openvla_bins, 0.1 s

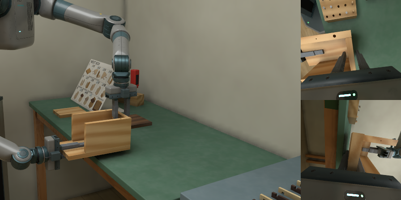R -267 197 1488, 84 -9 53, 5 -97 -24, 18. L -127 100 1544, -3 97 25, 84 -11 53, 40. Base. Camera 599, 3 -97 -25

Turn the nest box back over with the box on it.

128 128 128 128 128 128 0 128 128 128 128 128 128 89 128 128 128
